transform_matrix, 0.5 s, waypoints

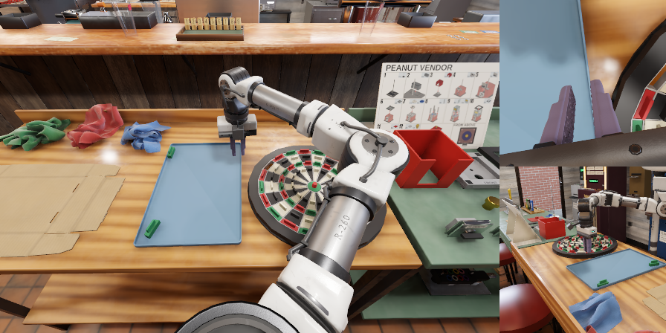R 790 -51 74, 0 0 -100, -2 -100 0, 18. Base. Camera 251 -12 526, 71 -10 -69, -14 -99 0
matrix: 1.000 -0.019 -0.003 0.790 -0.019 -1.000 0.001 -0.051 -0.003 -0.001 -1.000 0.074; gripper: 0.018
base: 0.000 0.000 0.000

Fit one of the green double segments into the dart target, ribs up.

matrix: 0.991 -0.131 0.005 0.862 -0.131 -0.991 0.006 0.119 0.005 -0.006 -1.000 0.069
